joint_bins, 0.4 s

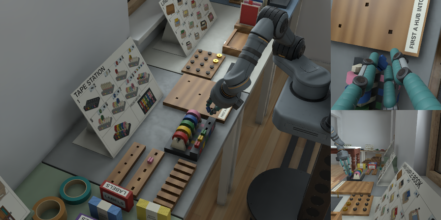R joints 37 -114 37 96 -52 79 -69, 388 185 88, 38 -36 -85, -65 -76 3, 26. Torso joints 667. Base. Camera -14 1418 1232, 33 -67 -67, -90 -44 -1

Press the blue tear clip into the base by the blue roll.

148 112 121 129 140 105 183 0 128 128 128 128
